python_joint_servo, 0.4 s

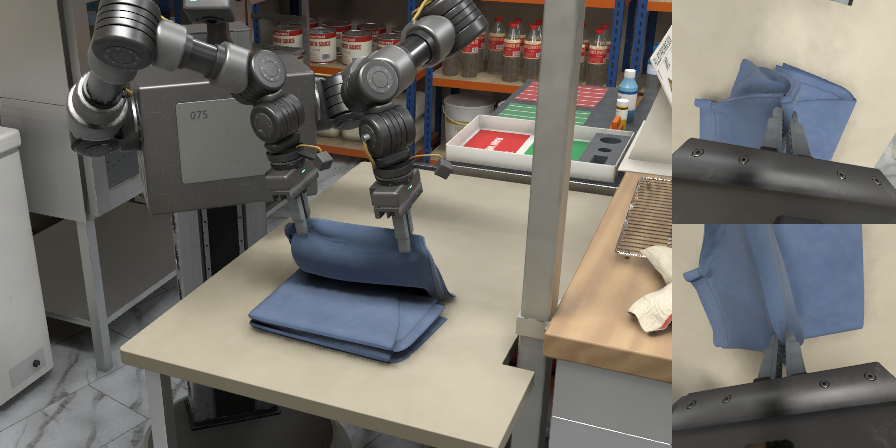R joints 130 -4 -107 112 -48 22 -15, 387 76 970, 6 18 -98, 74 -67 -8, 7. L joints 128 20 -123 105 -73 26 35, 520 225 969, 5 16 -99, 74 -66 -7, 7. Torso joints 617. Base. Camera 1856 -308 1628, -88 27 -40, 30 96 -1
right.servo_j([2.278, -0.078, -1.864, 1.956, -0.832, 0.376, -0.254])
right.gripper.move(0.007)
left.servo_j([2.239, 0.354, -2.140, 1.835, -1.280, 0.445, 0.610])
left.gripper.move(0.007)
torso.move(0.617)
base.move(0.000, 0.000, 0.000)

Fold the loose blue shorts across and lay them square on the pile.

right.servo_j([2.183, 0.021, -1.949, 1.948, -0.793, 0.338, -0.383])
right.gripper.move(0.005)
left.servo_j([2.142, 0.205, -2.183, 1.618, -1.289, 0.485, 0.529])
left.gripper.move(0.005)
